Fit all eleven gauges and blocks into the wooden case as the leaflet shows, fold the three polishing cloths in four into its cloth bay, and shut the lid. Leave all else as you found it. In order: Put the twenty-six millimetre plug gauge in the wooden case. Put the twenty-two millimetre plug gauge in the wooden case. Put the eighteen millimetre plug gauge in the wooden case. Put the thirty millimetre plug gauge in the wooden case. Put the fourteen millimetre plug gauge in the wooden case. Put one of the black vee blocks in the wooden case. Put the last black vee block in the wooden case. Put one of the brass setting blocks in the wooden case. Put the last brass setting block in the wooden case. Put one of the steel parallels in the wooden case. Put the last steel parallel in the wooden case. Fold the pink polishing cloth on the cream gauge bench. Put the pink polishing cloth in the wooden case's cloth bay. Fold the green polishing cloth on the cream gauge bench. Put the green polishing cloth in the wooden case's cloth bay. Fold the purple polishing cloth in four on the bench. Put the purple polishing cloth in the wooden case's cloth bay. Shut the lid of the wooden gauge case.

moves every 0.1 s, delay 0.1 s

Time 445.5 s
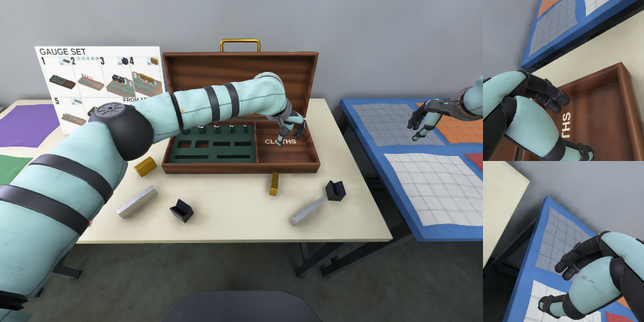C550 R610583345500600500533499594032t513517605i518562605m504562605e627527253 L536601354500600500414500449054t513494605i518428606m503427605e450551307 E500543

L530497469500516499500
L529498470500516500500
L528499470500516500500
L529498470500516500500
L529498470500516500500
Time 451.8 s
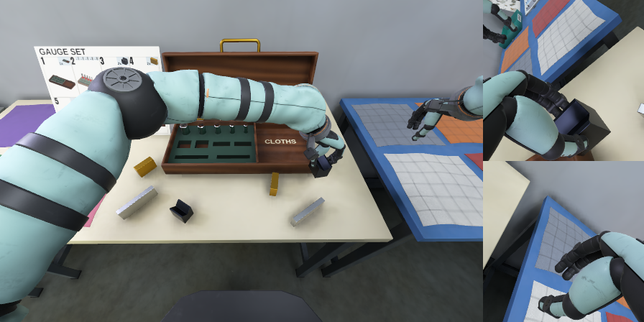C550 R610583345500600500533499594032t513517605i518562605m504562605e627527253 L549598331500600500403500478031t513483604i518440605m503439605e461537304 E500543

L463498515500484500500
L462498515500484501500
L462498515500483501500e482479497
L463498515500483500500e486479496
L463498515500483500500e487481495
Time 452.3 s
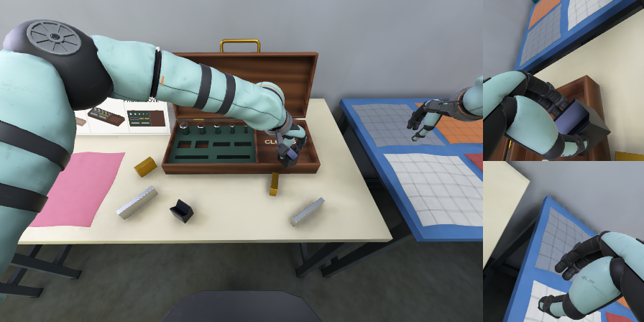C550 R610583345500600500533499594032t513517605i518562605m504562605e627527253 L529599340500600500415500448031t513483605i518440605m503439605e447525305 E500543

L462498515500483501500
L462497515500484501500
L463498514500484500500
L463497515500483500500
L463498515500483501500
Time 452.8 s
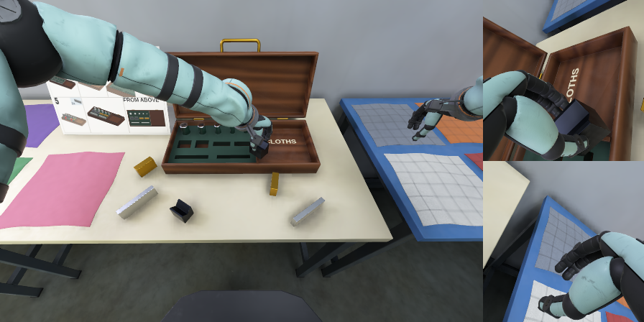C550 R611583345500600501533499594032t513517605i518562605m504562605e627527253 L509599349500600500435500424031t513483605i518440605m503439605e439516302 E500543

L463498515500483501500e488495497
L462498515500483500500e489495497
L463498515500484500500
L463498515500484501500
L463498514501483501500
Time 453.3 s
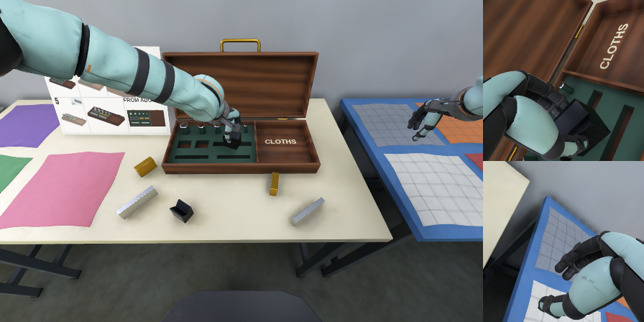C550 R611583345500600501533499594032t513517605i518562605m504562605e627527253 L489599359500600499462499408031t513483605i518440605m503439605e431513300 E500543

L463498515501483500500
L463498515500483500500e484507500
L463499514500484500500e480514502
L466503513500485500500
L472508511500487501500
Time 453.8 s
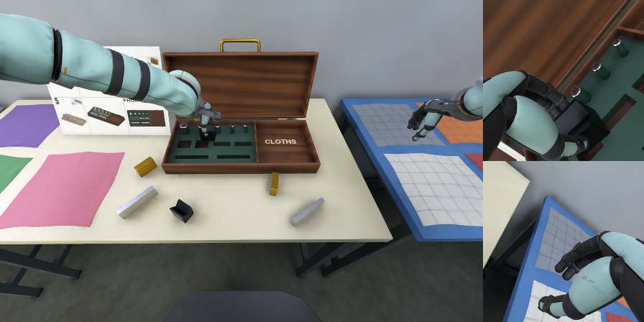C550 R611583345500600500533499594032t513517605i518562605m504562605e627527253 L469600367500600499493499400031t513483605i518440605m503439605e423515300 E500543

L484514506500493501500
L494519501
L498515499501500500500
L499509498
hold
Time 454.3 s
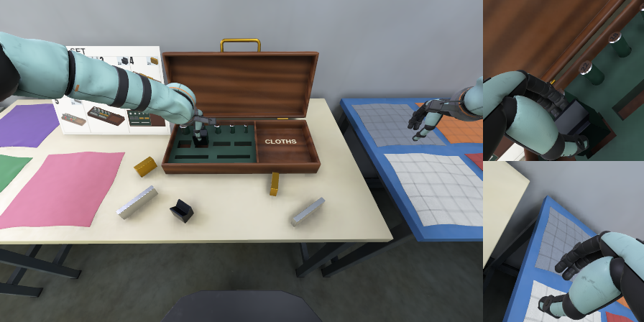C550 R611583345500600500533499594032t513517605i518562605m504562605e627527252 L463609370500600499502499400031t513483605i518440605m503439605e421522301 E500543

hold
L499497498
hold
hold
hold
L500497498
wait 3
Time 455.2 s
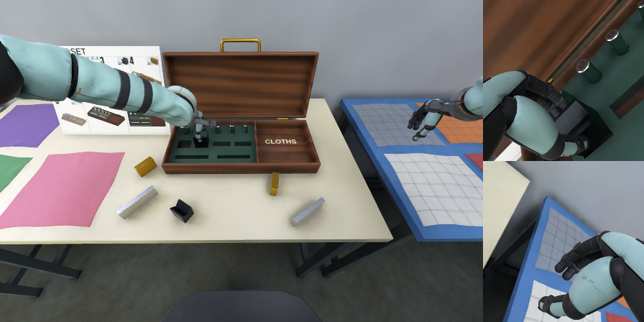C550 R611583345500600500533499594032t513517605i518562605m504562605e627527252 L463610370500600499502499400031t513483605i518440605m503439605e422522302 E500543

L499498498501500501500
L499499498501501502500e501505502
L499499498e497508502
Le497508502
L499499498
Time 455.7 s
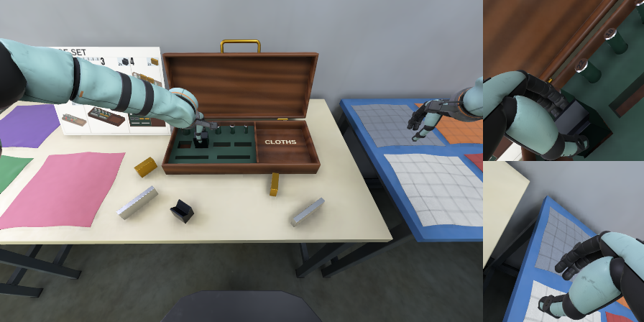C550 R611583345500600501533499594032t513517605i518562605m504562605e627527253 L463611370498600500501500400031t513483605i518440605m503439605e421524302 E500543

hold
hold
hold
hold
L498497499
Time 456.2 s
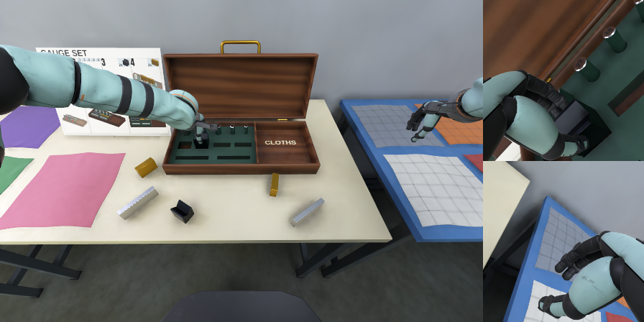C550 R611584345500600500533499594032t513517605i518562605m504562605e627528253 L463612370498600500501500400031t513483605i518440605m503439605e420525303 E500543

hold
hold
L499498498
L499499498
L499500498
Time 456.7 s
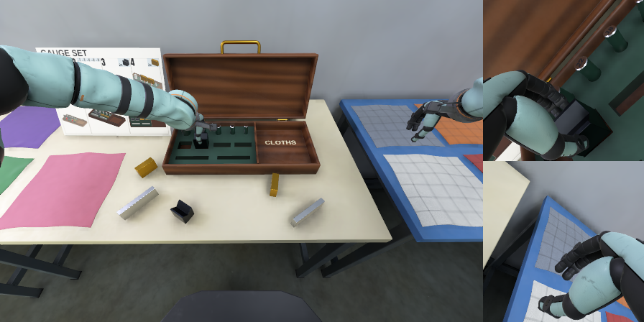C550 R611584345500600500533499594032t513517605i518562605m504562605e627528253 L463612370498600500501500400031t513483605i518440605m503439605e420526303 E500543

L499500499
hold
hold
L499497498
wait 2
L500499498
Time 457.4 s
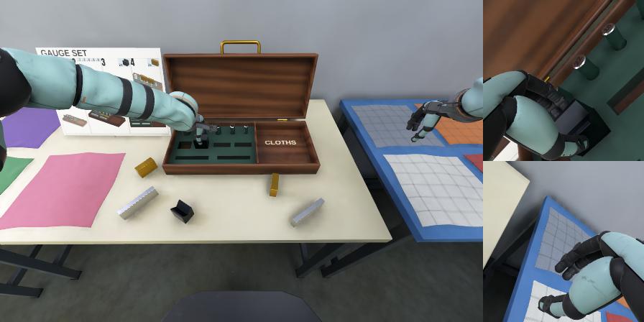C550 R611584345500600500533499594032t513517605i518562605m504562605e627528253 L463613370498600500501500400031t513483605i518440605m503439605e420526303 E500543

L500501498
L499502498
L499502498
L499502498
L499503499
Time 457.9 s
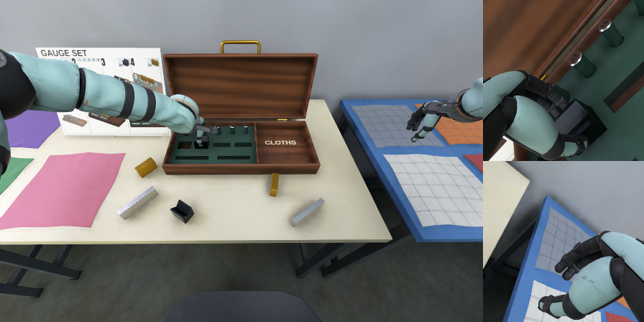C550 R611584345500600500533499594032t513517605i518562605m504562605e627528253 L463615370498600500501500400031t513483605i518440605m503439605e420528303 E500543

L499502499
L500501498
hold
L499498498
hold
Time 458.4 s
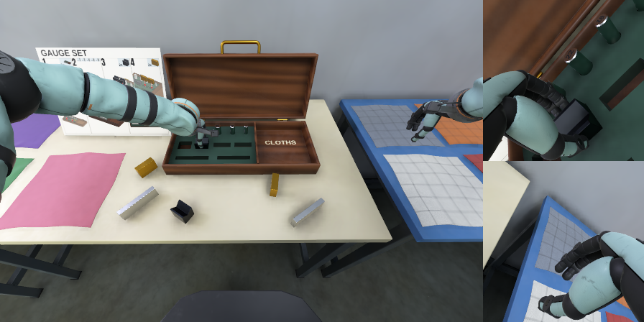C550 R611584345500600501533499594032t513517605i518562605m504562605e627528253 L463617370498600500501500400031t513483604i518440605m503439605e421529304 E500543

hold
L499499499t501488498i500507499m500504499
L499499498t500501500i500501500m500501500
Li500499500m500499500
Lt500502500i500499500m500498500
Lt500502500i500498500m500498500
Lt500503500i500497500m500497500
Lt500503500i500497500m500497500
Lt500502500m500498500
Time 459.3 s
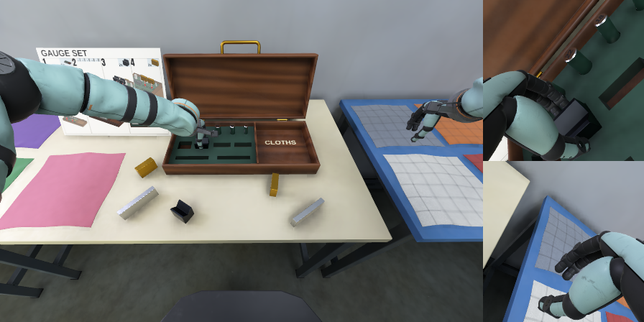C550 R611584346500600500533499594032t513517605i518562605m504562605e627528253 L463617370498600500501500400037t513486605i518437606m503436606e421529304 E500543

Lt499500500
hold
hold
Lt500499500
L499498498
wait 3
L499493499
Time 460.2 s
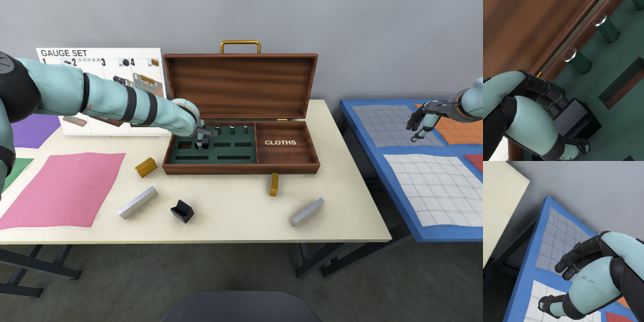C550 R611584346500600501533499594032t513517605i518562605m504562605e627528253 L463617370498600500501500400039t513487605i518435606m503434606e421529304 E500543

L499485498
L499475497
L499470493500501500500
L498475479500505500500
L496484465500509500500t500502500i500498500m500498500e480481486
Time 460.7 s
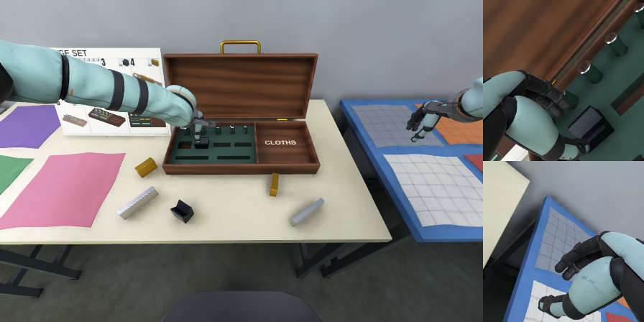C550 R611584346500600501533499594032t513517605i518562605m504562605e627528253 L463607367498600500499500400039t513487605i518435606m503434606e418523301 E500543

L494491456499512500500t500507500i500493500m500493500
L494494452499513500500
L494496450499513499500t500506500
L495497450499513499500
L495497450499513499500e476497481
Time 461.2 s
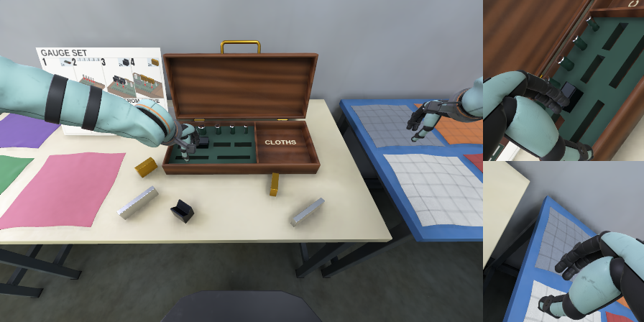C550 R611584346500600501533499594032t513517605i518562605m504562605e627528253 L461603343498600501477501403052t513493605i518428606m503428606e404516292 E500543

L495496450499513500500e477496480
L495496449499514500500e477499479
L495497451499513499500e478500479
L495500462499510499500
L497501474499507500500
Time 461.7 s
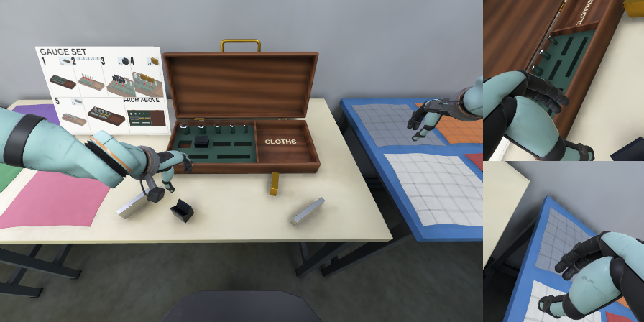C550 R611583345500600501533499594032t513517605i518562605m504562605e627527253 L459601317500600501454501411054t513494605i518428606m503428606e390514280 E500543

L501503480499506500500e501494498
L502504481499506499500e532462506
L497509485499504500500e538463510
L495517491e514498512
L497521495e497523513
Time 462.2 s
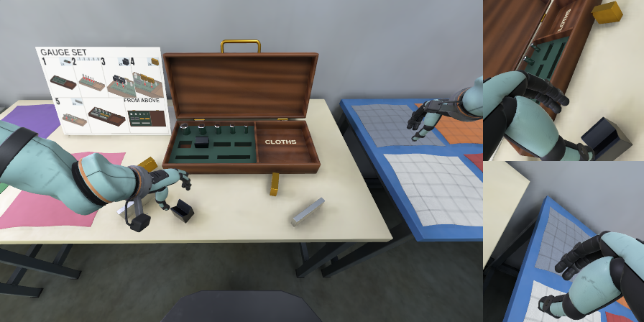C550 R611584346500600501533499594032t513517605i518562605m504562605e627528253 L458605308500600500446500416054t513494605i518428606m503428606e396505280 E500543

L497518498e493524510
L498510499e493517505
L499503499
L500499499
hold
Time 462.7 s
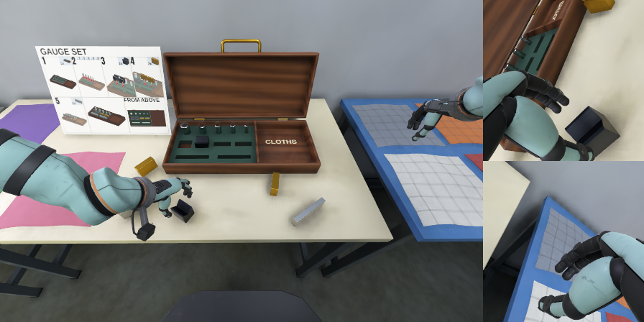C550 R611583345500600501533499594032t513517605i518562605m504562605e628528253 L458612307500600500446500416054t513494605i518428606m503428606e394514283 E500543

hold
hold
hold
L499499500
hold
hold
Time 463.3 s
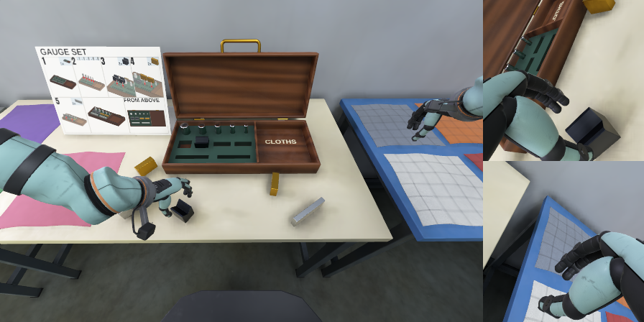C550 R611583345500600500533499594032t513517605i518562605m504562605e628528253 L458612308500600500446500416054t513494605i518428606m503428606e394514284 E500543

L500503498
L499507498e496513503
L499511498e494519504
L499514499e494523505
L499512499e493520503
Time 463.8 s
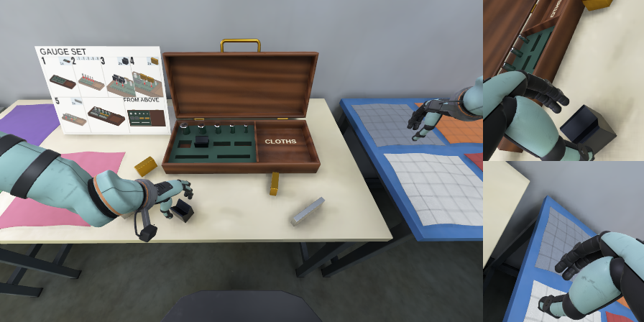C550 R611583345500600501533499594032t513517605i518562605m504562605e627527253 L458615307500600500446500416054t513494605i518428606m503428606e392519285 E500543

L499507498e495515501
L499502498500499500500
L500499499
hold
hold
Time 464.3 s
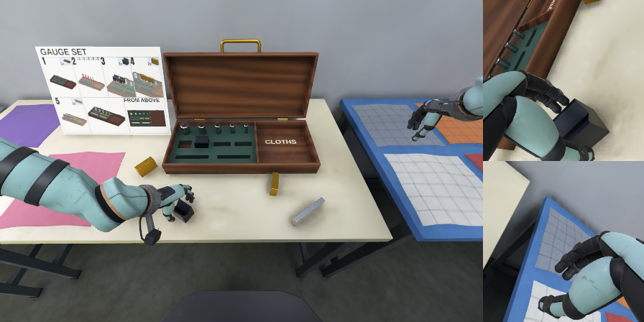C550 R611583345500600501533499594032t513517605i518562605m504562605e628528253 L458619307500600500447500415054t513494605i518428606m503428606e390525286 E500543

Lt500498500i500501500m500503500
Lt500495500i500503500m500505500
hold
Lt500496500i500503500m500505500
Lt500496500i500504500m500505500
Lt500496500m500506500
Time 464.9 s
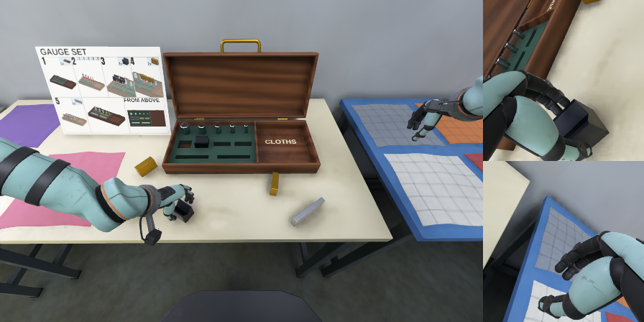C550 R611583345500600501533499594032t513517605i518562605m504562605e627528253 L458619307500600500447500415045t513489605i518431606m503433606e390525286 E500543

Lt500496500i500505500m500506500
Lt500496500i500506500m500506500
Lt500496500i500506500m500501500
Lt500496500i500507500
Lt500500499i500507499
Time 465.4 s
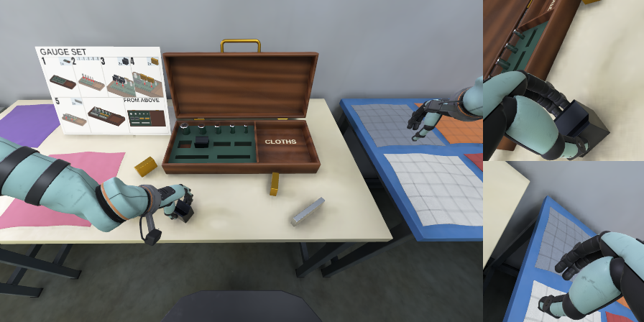C550 R611583345500600500533499594032t513517605i518562605m504562605e627528253 L458619307500600500447500415034t513485605i518438606m503438606e390525286 E500543

Lt500493499m500505499
Lt501484497i500511497m500508498
Lt502476494i499514496m500509497
hold
Lt502476494i499515496m501509498
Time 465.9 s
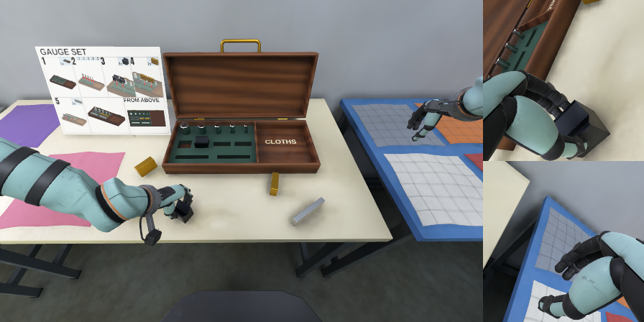C550 R611583345500600501533499594032t513517605i518562605m504562605e627528253 L458619307500600500447500415031t513484604i518441606m503440605e390525286 E500543

Lt502477494
hold
hold
L499491502e498497496
L499483506e494493491
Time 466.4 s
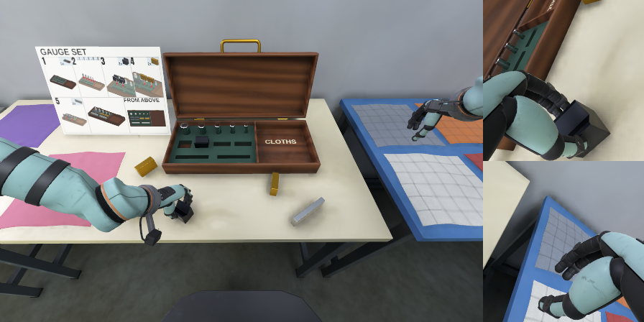C550 R611583345500600501533499594032t513517605i518562605m504562605e627528253 L458619307499600500447500415030t513484605i518441606m504440606e390525286 E500543

L499474510e498483489
L500467512e499477487
L500463515e498477485
L499465518e500482487
L497475525501495500500
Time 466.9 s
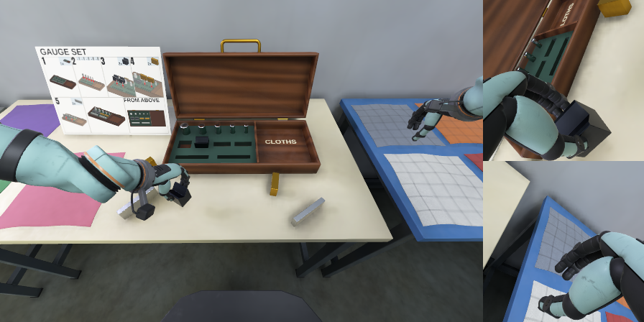C550 R611583345500600501533499594032t513517605i518562605m504562605e628527253 L458604314500600500447500415030t513484605i518441606m504440606e388516279 E500543

L494485532500491499500
L493493538500489500500
L493497540501488500500
L493499540501487500500
L492499539501487500500
